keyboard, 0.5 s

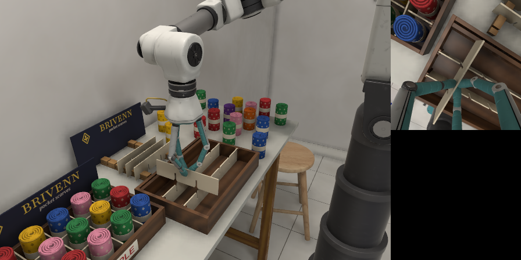R -32 433 620, 0 100 0, 52 0 86, 0, tips 0 -5 198, 4 4 198, -3 4 198. Base. Camera 531, -1 46 89, 100 2 0

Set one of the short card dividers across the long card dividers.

> a1 f1 s3 i4 e1 j1 z65
